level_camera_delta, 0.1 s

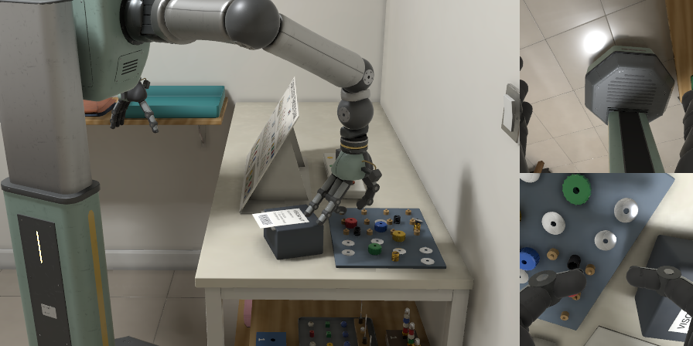R 202 623 1328, 1 100 1, -87 1 -49, 30, tips 0 -25 129, 23 101 131, 0 23 131, -23 103 129. L -408 630 2006, 0 100 0, 90 0 -44, 126, tips 0 76 145, 23 -74 147, 0 -74 147, -23 -74 147. Base. Camera 721, 0 37 93, 100 1 0

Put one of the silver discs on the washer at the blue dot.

R494529467500491500501t500500500i500503497m500500500r500500500 L500500500500500500500 B500500500
